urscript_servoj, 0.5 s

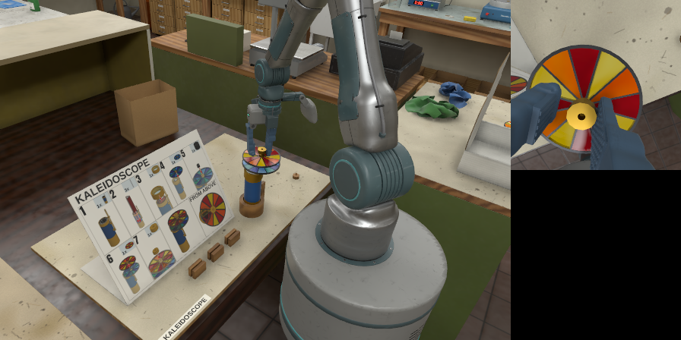R joints 20 22 126 1 32 -167, 427 -145 223, 0 1 -100, -55 -83 0, 35. Torso joints 265. Camera -224 640 849, 54 -62 -57, -73 -68 5
servoj([0.3549, 0.3921, 2.1993, 0.0129, 0.5550, -2.9201])
rq_move(157)
set_torso([0.265])

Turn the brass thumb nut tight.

servoj([0.3508, 0.3882, 2.2097, 0.0051, 0.5403, -2.8210])
rq_move(196)
